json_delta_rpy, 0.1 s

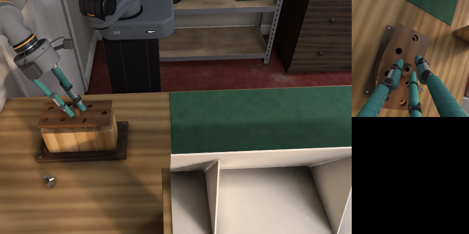R 620 -100 1022, 18 43 -88, 39 80 47, 31. Base. Camera 1332 154 1718, -69 3 -73, 4 100 -1

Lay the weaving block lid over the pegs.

{"arm": {"position": {"x": 0.3, "y": 0.0, "z": -2.2}, "grip": 0.00}}
